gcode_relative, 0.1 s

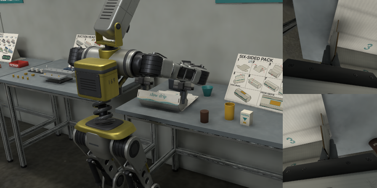R 477 -140 854, -25 -1 -97, 1 -100 1, 2. L 474 133 853, -25 0 -97, 1 -100 0, 1. Base. Camera -1109 -975 1545, 77 54 -33, 56 -83 -6

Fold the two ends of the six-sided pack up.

T1 G91 G1 X-4.0 Y-0.1 Z0.9 A0.1 B-4.0 C0.1 S0.0
T2 G91 G1 X-3.4 Y0.1 Z1.0 A0.0 B-3.9 C0.0 S0.0
